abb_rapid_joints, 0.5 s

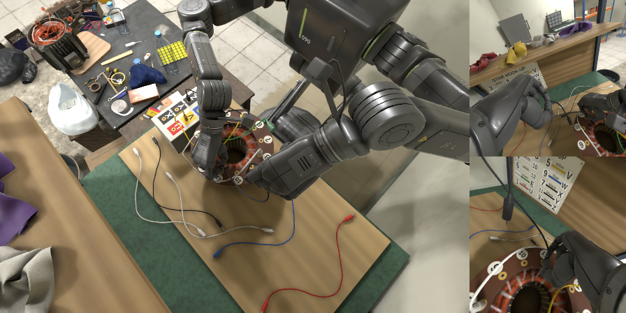R joints 95 10 -83 75 69 -62 57, 584 95 181, -8 26 -96, 96 29 0, 1, tips 18 34 107, 19 56 108, 7 45 62, -10 43 56, -22 42 51. L joints 125 52 -92 91 93 -64 48, 567 212 398, 16 -37 -91, -98 0 -18, 0, tips 18 -39 107, 19 -51 108, 7 -45 63, -10 -43 56, -22 -42 51. Torso joints 261. Base. Camera 687 294 832, -23 -29 -93, -74 67 -2
T_ROB_R: MoveAbsJ [95.0,10.4,-83.1,74.8,69.4,-62.4,56.8], vmax, fine, tool0;
T_ROB_R: g_MoveTo 1.3;
T_ROB_R: Set_thumb [17.9,34.3,107.0];
T_ROB_R: Set_index [18.9,55.9,108.4];
T_ROB_R: Set_middle [6.7,45.2,62.4];
T_ROB_R: Set_ring [-9.9,43.1,55.9];
T_ROB_R: Set_little [-21.7,41.7,51.2];
T_ROB_L: MoveAbsJ [125.2,52.3,-91.6,90.7,93.3,-63.7,48.4], vmax, fine, tool0;
T_ROB_L: g_MoveTo 0.0;
T_ROB_L: Set_thumb [17.7,-39.5,107.4];
T_ROB_L: Set_index [19.4,-51.1,108.3];
T_ROB_L: Set_middle [6.7,-44.7,62.8];
T_ROB_L: Set_ring [-10.1,-43.2,55.7];
T_ROB_L: Set_little [-22.0,-42.0,50.8];
Set_torso [261.5];
Set_base [0.0,0.0,0.0];

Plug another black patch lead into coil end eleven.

T_ROB_R: MoveAbsJ [93.8,10.5,-83.7,75.2,68.4,-61.8,57.3], vmax, fine, tool0;
T_ROB_R: g_MoveTo 0.0;
T_ROB_R: Set_thumb [20.8,61.4,87.0];
T_ROB_R: Set_index [24.7,30.1,86.5];
T_ROB_R: Set_middle [6.8,45.2,62.3];
T_ROB_R: Set_ring [-10.0,43.4,55.7];
T_ROB_R: Set_little [-21.0,40.9,51.9];
T_ROB_L: MoveAbsJ [125.1,52.1,-91.6,90.5,93.3,-63.7,48.3], vmax, fine, tool0;
T_ROB_L: Set_thumb [19.8,-57.4,95.2];
T_ROB_L: Set_index [22.4,-35.5,96.5];
T_ROB_L: Set_middle [6.7,-44.0,63.3];
T_ROB_L: Set_ring [-10.1,-42.9,55.7];
T_ROB_L: Set_little [-21.4,-41.2,51.2];
